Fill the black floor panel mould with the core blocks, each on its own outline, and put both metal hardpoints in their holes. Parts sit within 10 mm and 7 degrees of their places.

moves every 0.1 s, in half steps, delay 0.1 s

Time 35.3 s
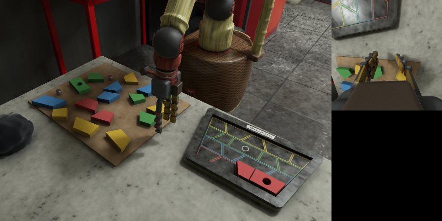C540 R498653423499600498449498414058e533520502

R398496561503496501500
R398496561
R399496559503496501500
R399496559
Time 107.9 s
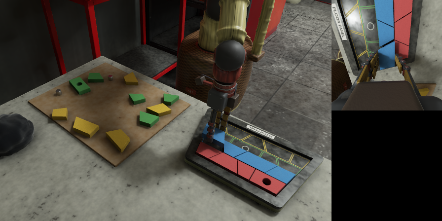C540 R545658415500600501441500419051e554521495

hold
hold
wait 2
R499496503
R499494503
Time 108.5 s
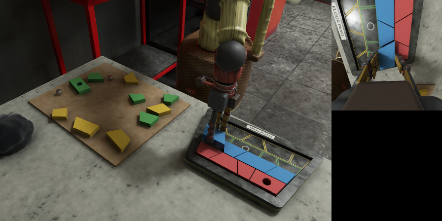C540 R545658415500600500442500419051e554521495

hold
hold
hold
R499502503
R499508504500498500500
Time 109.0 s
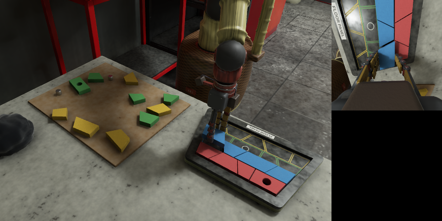C540 R545658415500600500441500419051e554521495

R499512504
R499514503
R499514498
R501512497498500501500
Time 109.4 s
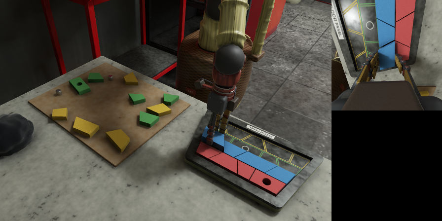C540 R545662414500600500442500418051e554523494

R502506499491500505500
R502504506485500511500
R503502508481500513500
R503502508481500513500
